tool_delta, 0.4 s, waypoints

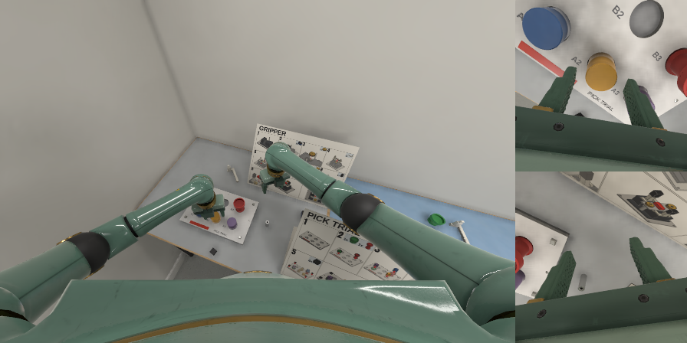R 65 628 385, -1 100 0, 93 1 36, 68. L -178 671 281, 0 100 -1, 99 0 17, 60. Base. Head 0 53. Camera 737, 0 80 60, 100 0 0

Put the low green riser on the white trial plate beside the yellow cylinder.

R484541490500500533506 L501500455501500523505 B500500500 E501500
